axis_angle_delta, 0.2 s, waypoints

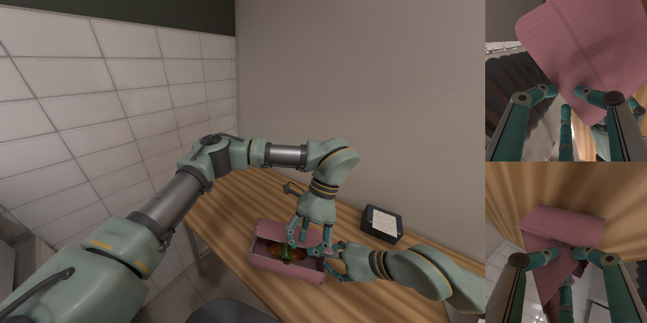R 462 -100 904, 31 59 -75, -93 36 -9, 28, tips 0 -23 147, 18 10 145, -20 11 147. L 402 -19 1021, -30 9 -95, 95 3 -30, 31, tips 0 23 147, 20 -12 147, -20 -12 147. Base. Camera 109 32 1429, 79 32 -52, 38 -93 0

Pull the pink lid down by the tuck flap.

right position: -0.7 0.1 0.2; rotation: 0.95 0.27 0.14 1.9; gripper: 3.7; thumb: 0.0 0.1 0.0; index: 0.9 0.8 0.4; middle: -0.2 0.1 0.0
left position: 0.1 0.0 0.0; rotation: -0.23 -0.97 0.00 0.5; gripper: 3.1; thumb: 0.0 0.0 0.1; index: 0.1 0.2 0.0; middle: -0.1 0.0 0.0
base: 0.0 0.0 0.0
